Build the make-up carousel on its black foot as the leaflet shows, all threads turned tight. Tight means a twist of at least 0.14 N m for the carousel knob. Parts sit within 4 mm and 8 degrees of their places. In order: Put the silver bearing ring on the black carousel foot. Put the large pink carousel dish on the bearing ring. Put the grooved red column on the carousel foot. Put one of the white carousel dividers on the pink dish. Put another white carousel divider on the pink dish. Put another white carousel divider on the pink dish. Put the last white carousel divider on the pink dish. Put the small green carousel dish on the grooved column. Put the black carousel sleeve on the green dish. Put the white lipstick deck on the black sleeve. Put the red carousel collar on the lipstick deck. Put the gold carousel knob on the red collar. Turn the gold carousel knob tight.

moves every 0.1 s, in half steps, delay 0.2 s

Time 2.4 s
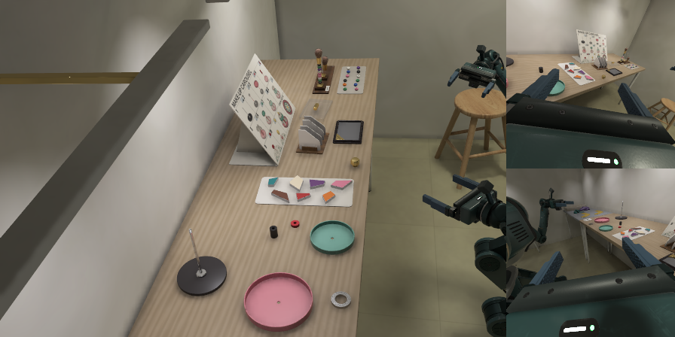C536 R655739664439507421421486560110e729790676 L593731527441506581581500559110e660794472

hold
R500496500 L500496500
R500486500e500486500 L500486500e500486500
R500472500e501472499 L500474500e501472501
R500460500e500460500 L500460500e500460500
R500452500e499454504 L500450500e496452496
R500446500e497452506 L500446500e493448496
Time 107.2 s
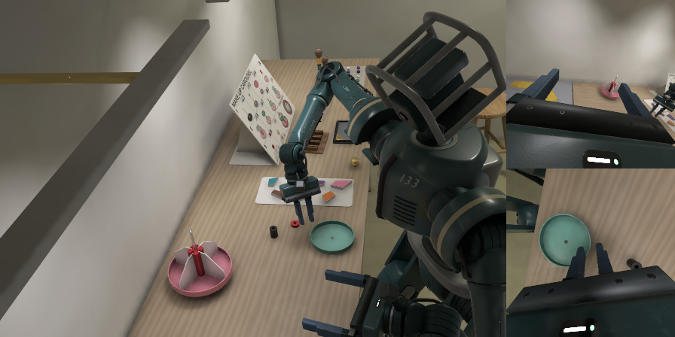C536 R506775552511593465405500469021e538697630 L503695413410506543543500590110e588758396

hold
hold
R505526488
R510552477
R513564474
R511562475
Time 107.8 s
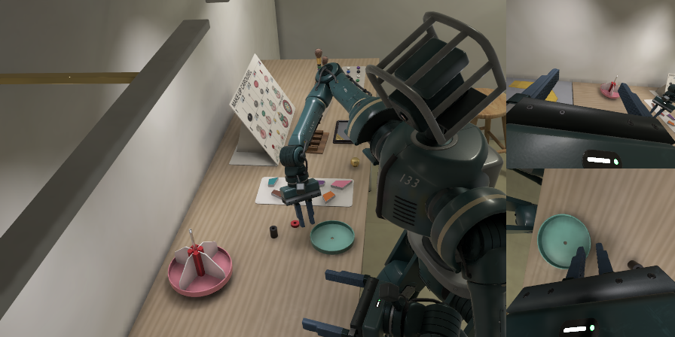C536 R507781549512593465405500469021e534699629 L503695413410506543543500590110e588758396

R509552478
R505536486
R502520491
hold
hold
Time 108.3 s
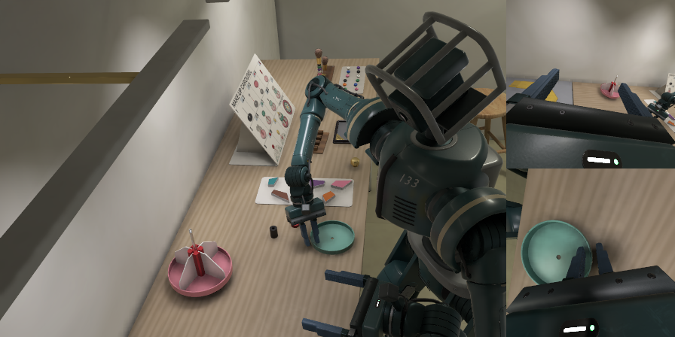C536 R509791545511593465405500469021e527706626 L503695413410506543543500590110e588758396

R500500500499500499479
hold
R500500500500500500500
R500500500
hold
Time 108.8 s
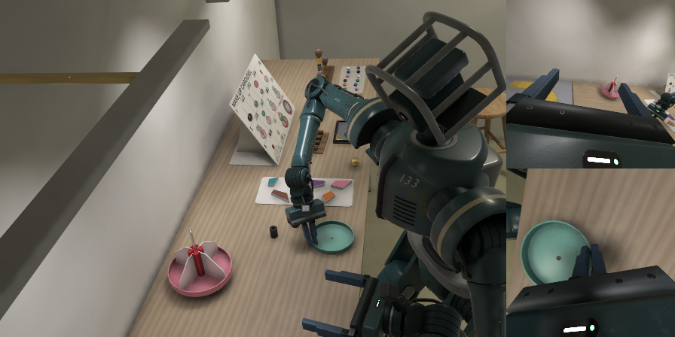C536 R509791545512593464405500469004e527706626 L503695413410506543543500590110e588758396

hold
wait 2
R497476500500502500500
R491450498500508500500
R470432492500526500500
R447426484501542499500
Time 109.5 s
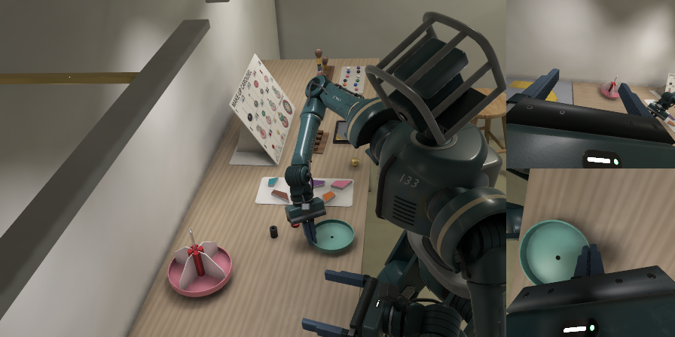C536 R507785544510593464404500474003e529704627 L503695413410506543543500590110e588758396

R428428478501552499500
R417432476500556500500
R411436476499558501500e467500486
R409438475500558500500e456500480
R408442476500556500500
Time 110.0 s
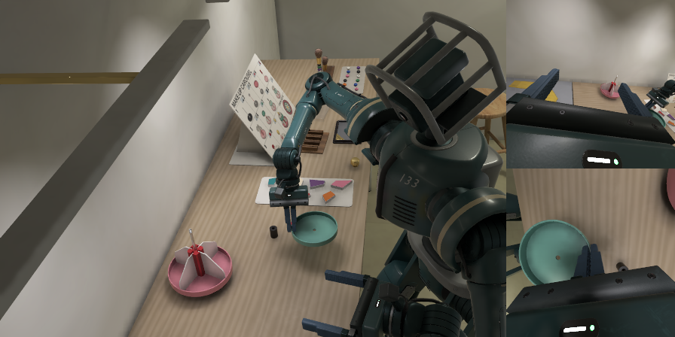C536 R487766539492593463402500522003e526703626 L503695413410506543543500590110e588758396

R407444475500558500500
R408446476500558500500
R407444478500558500500
R405446477500558500500
R407446478501556501500
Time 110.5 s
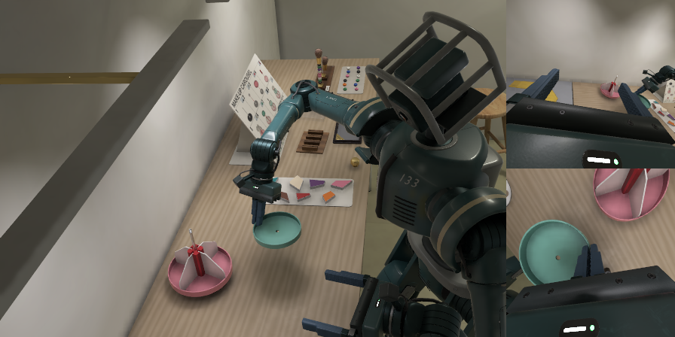C536 R465753534476593471423501564003e511704617 L503695413410506543543500590110e588758396

R410448478501556501500e439488439
R414450479500554500500e444484439
R431462484500544500500e456482447
R448472489500532500500e468486458
R473486494501516501500e485498478
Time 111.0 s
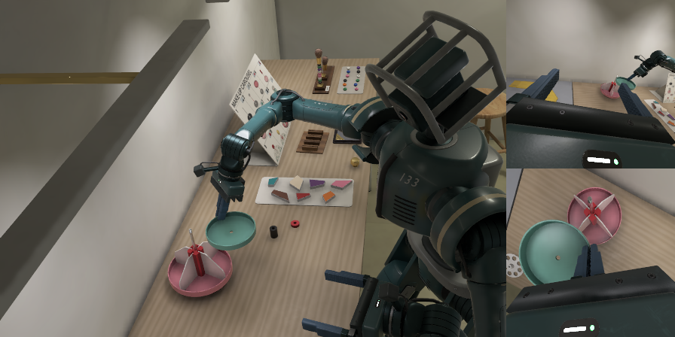C536 R442740528466593486462500593003e496701601 L503695413410506543543500590110e588758397

R491494498499506501500e495500493
hold
hold
R477502514
R449504527
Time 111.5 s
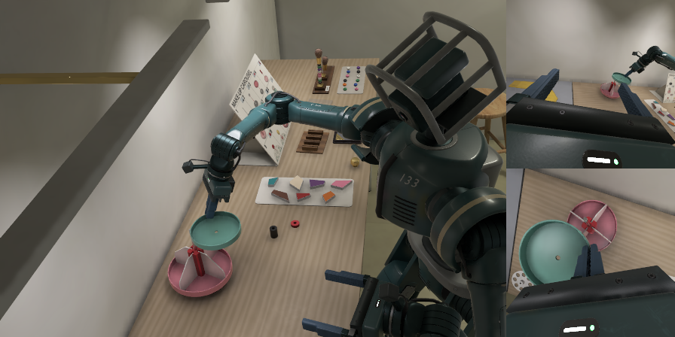C536 R438738528464593488470500595003e494700599 L503695413410506543543500590110e588758396

R430508536501500501500
R426508538
R432506536500500503500
R446504530
R470506516
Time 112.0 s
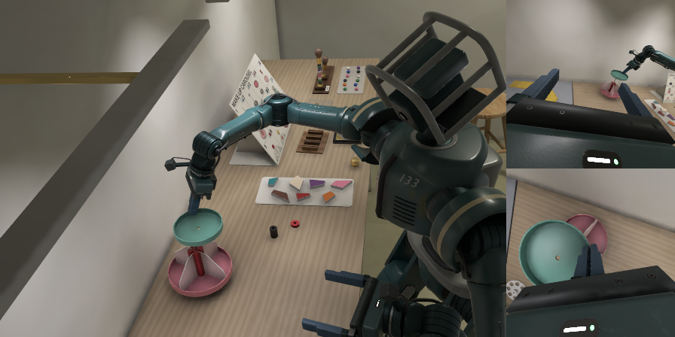C536 R421740537464592489469500595003e492701596 L503695413410506543543500590110e588758396

R490510505
R500512500
R500512500
R500508500
hold
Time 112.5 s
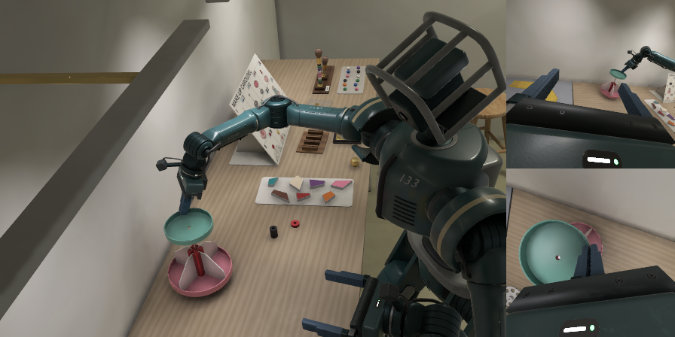C536 R418743538463592489469499595003e492702596 L503695413410506543543500590110e588758396

hold
hold
R501514501
R501530501
R500556500
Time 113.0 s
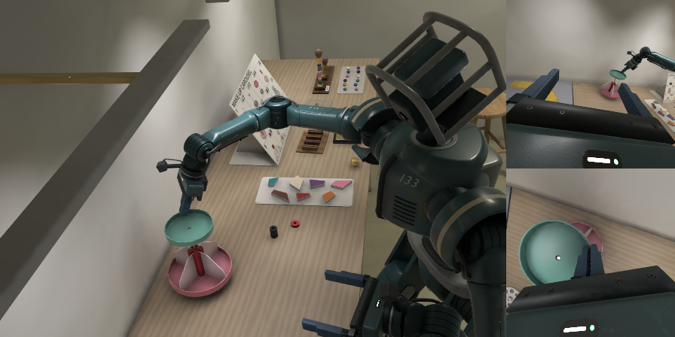C536 R418744538463592489469499595003e492703596 L504695413410506543543500590110e588758396

R500566500
R500562500
R500550500
R501538499
R500528500
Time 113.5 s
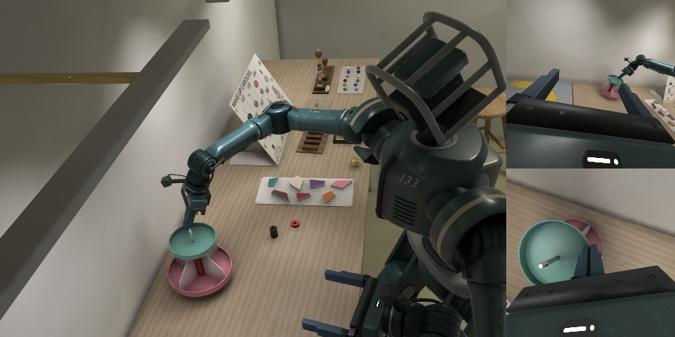C536 R418758538463592489469499595003e493708596 L503695413410506543543500590110e588758396

R500514500
hold
hold
R500500500500500500517
hold
hold
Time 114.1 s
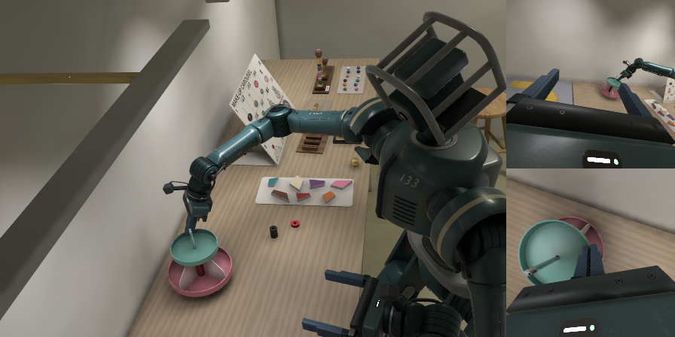C536 R418762538463592489469499595006e493710596 L503695413410506543543500590110e588758396

hold
hold
hold
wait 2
R510476504
R523452507
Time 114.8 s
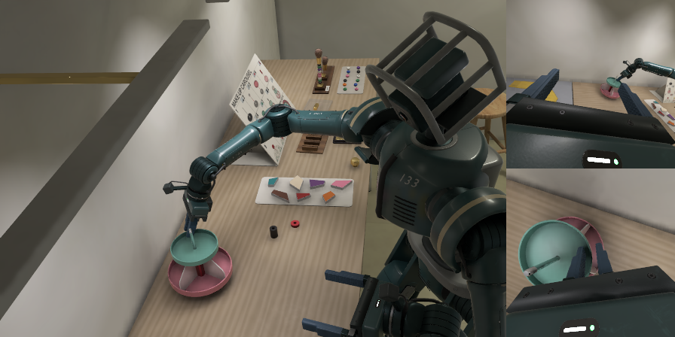C536 R418762538463592489469499595020e493710596 L503695413410506543543500590110e588758396

R543436515500494500500
R563440522501490499503
R582462531501486496500
R594488536501486496508e556484564
R600514539501484496500e567486569
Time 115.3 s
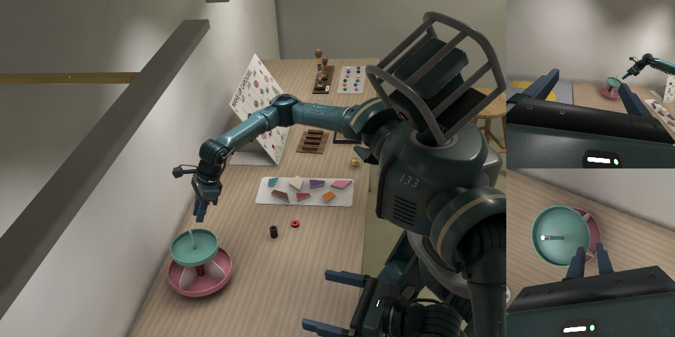C536 R434749544465593487462499592028e500705606 L503695413410506543543500590110e588758396

R597530539501484496507
R597540539501484496500
R594544539501484496507
R593546538501486496500
R590550538501486496500
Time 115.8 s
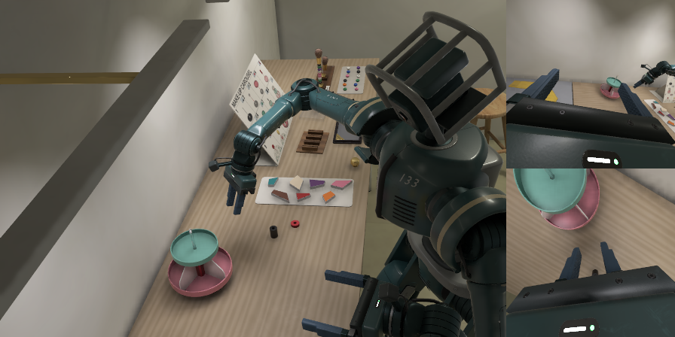C536 R460758554470594483449499586044e519702622 L503695413410506543543500590110e588758396

R587552535501486496500
R581552533501486496500
R567544528501488496500
R548532522503492497500
R525516511501496499500
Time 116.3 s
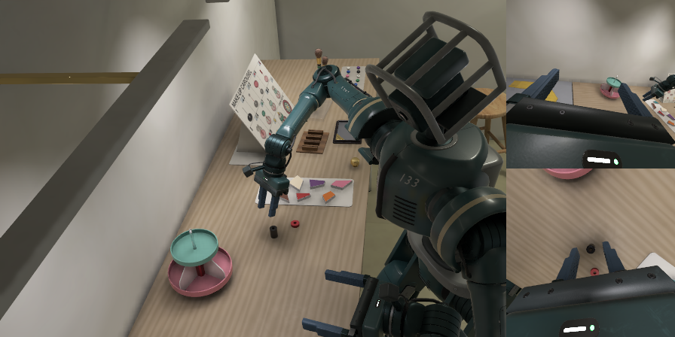C536 R480770562475595481440500580044e536697630 L504695413410506543543500590110e588758396

hold
R500502500
hold
R499504499
R494526495
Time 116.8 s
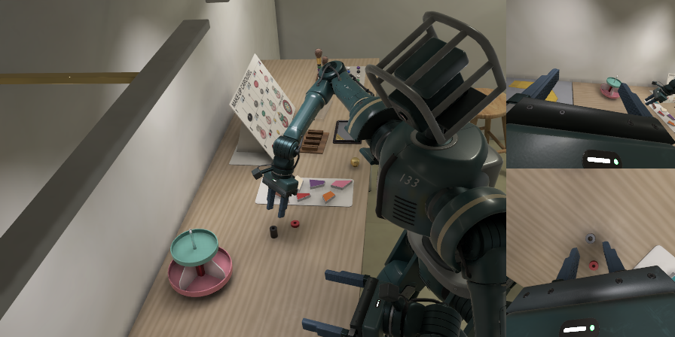C536 R482772563476595481439500579044e538696630 L503695413410506543543500590110e588758396

R490552491500498500500
R488564489
R487564488
R488552489
R491538492
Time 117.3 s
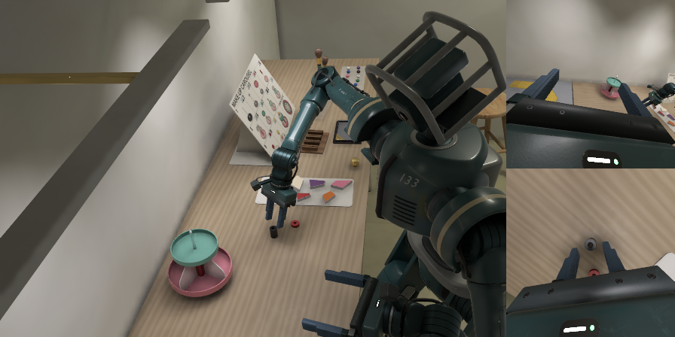C536 R479785560476595481438500578044e531701628 L503695413410506543543500590110e588758396

R496520496
hold
hold
R499498501500500500460
R499498501500500500460
R500500500500500500460
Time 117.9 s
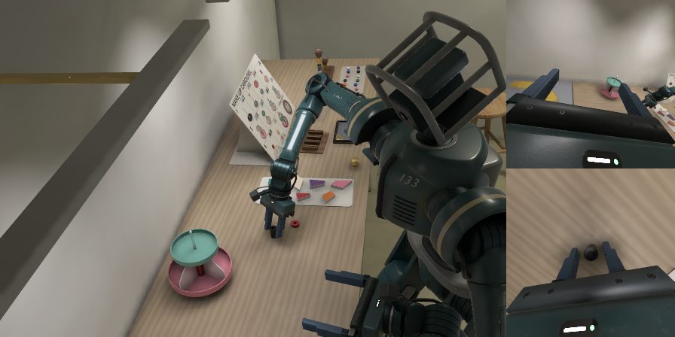C536 R479789559476595481438500579044e528704627 L503695413410506543543500590110e588758396

R500500500500500500466
hold
hold
hold
hold
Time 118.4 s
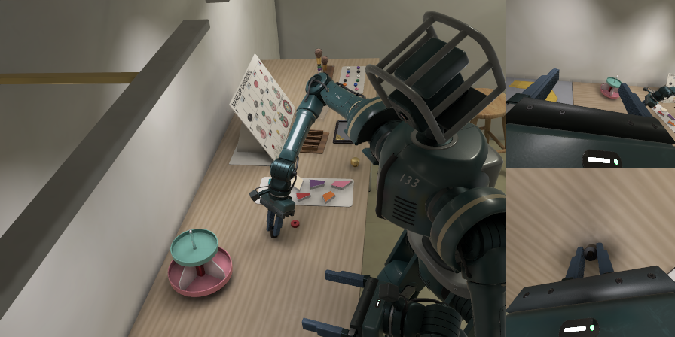C536 R478789560476595481438500579022e528704627 L503695413410506543543500590110e588758396

R499476499
R494448495500502500500
R478428483500504500500
R459422471500506500500
R444422460500506500500
R434424454500506500500e439504469
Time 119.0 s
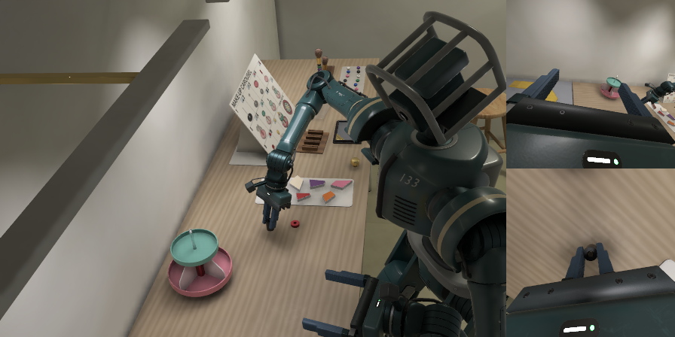C536 R472773555475595482441500580022e527702626 L503695413410506543543500590110e588758396

R429430450500508500500e430504458
R426430447500508500500
R429436447500508500500
R426436447500508500500
R424438447500508500500
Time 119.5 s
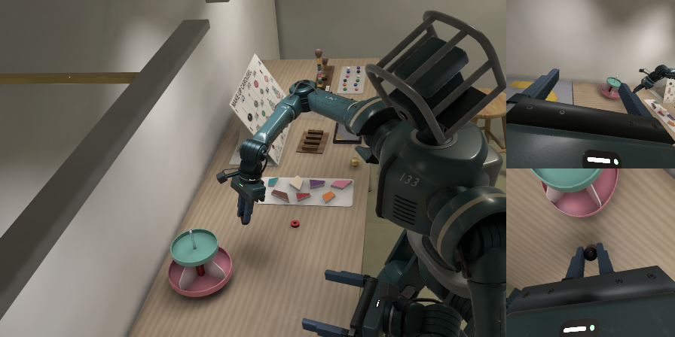C536 R456757544474595483446500584022e510704616 L503695413410506543543500590110e588758397

R425438446499506501500
R426440447500506503500
R428442449501506501500e447476431
R441456458500506500500
R456466468
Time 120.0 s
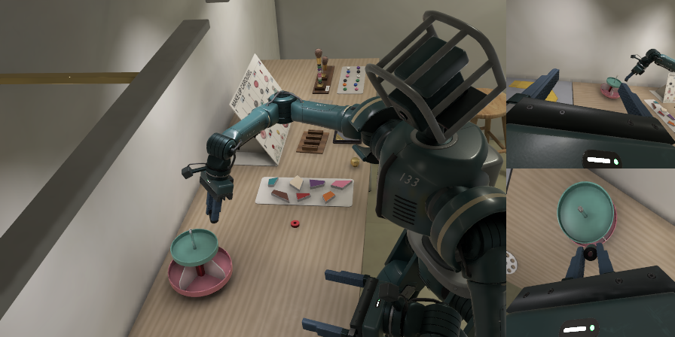C536 R434739529473595485451500587022e494701598 L503695413410506543543500590110e588758397

R478482486499502501500
hold
hold
R500502500
R497502497
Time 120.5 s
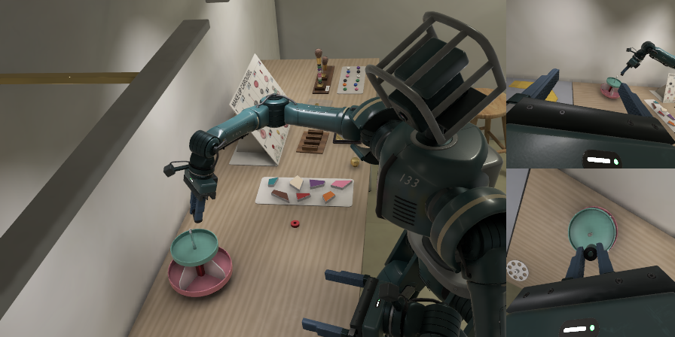C536 R430736526473595485453500588022e490699592 L503695413410506543543500590110e588758396

R485504492
R472506486
R467508483
R471508485
R484512491
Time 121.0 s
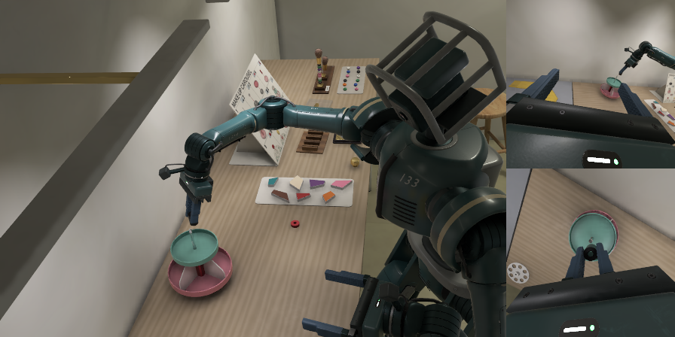C536 R425737523473595485453500588022e488699588 L503695413410506543543500590110e588758396

R494516497
R500522500
R500528500
R500548500
R500578500
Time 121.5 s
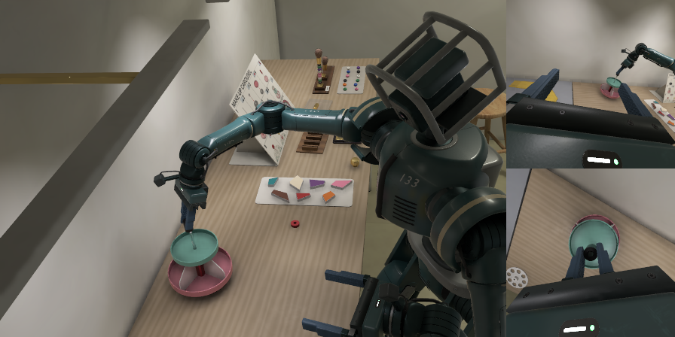C536 R423740522472595485453500588022e487700586 L504695413410506543543500590110e588758396

R496586499
R499556499
R497540500
R497532500500502500500
R499516499
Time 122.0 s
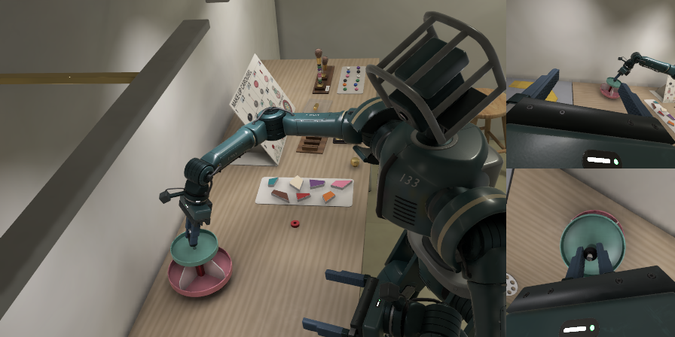C536 R423757522473595485453500588022e488707586 L504695413410506543543500590110e588758396

hold
hold
R499500499500500500520
hold
hold
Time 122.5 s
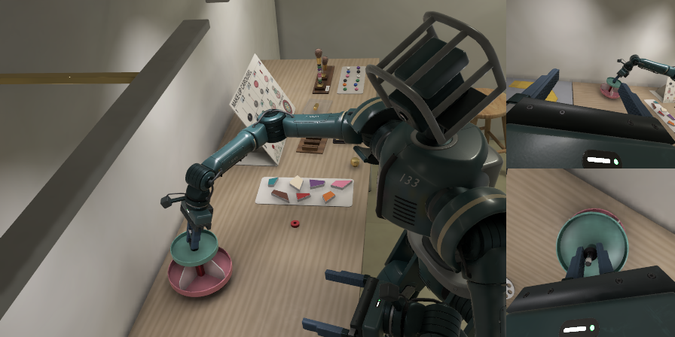C536 R423759522473595485453500588026e488708586 L504695413410506543543500590110e588758396

hold
hold
hold
R507474504
R520450510500498500500
R549446514499492501500
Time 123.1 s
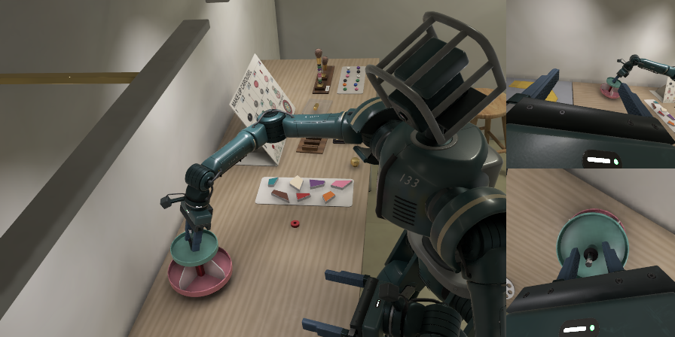C536 R424757522473595486453500588042e488707587 L503695413410506543543500590110e588758396

R579464517500486500500
R597482518500484500500
R609496517499482501500
R611508514499482501500
R611512508500480500500e542494554
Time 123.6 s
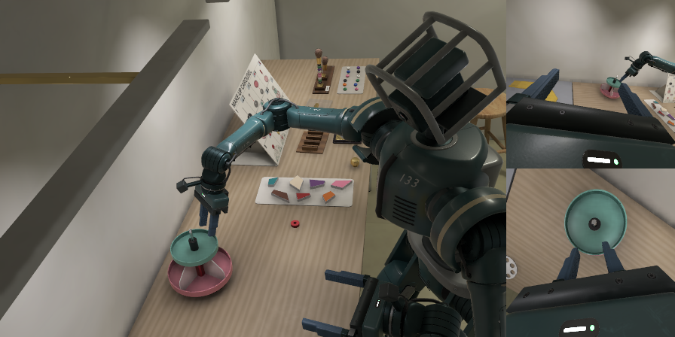C536 R441748526473595483445500583042e496704601 L503695413410506543543500590110e588758396

R611514503500480500500
R612516498499480499500
R613520488499480499500
R606522477499482499500
R598530457500480500500
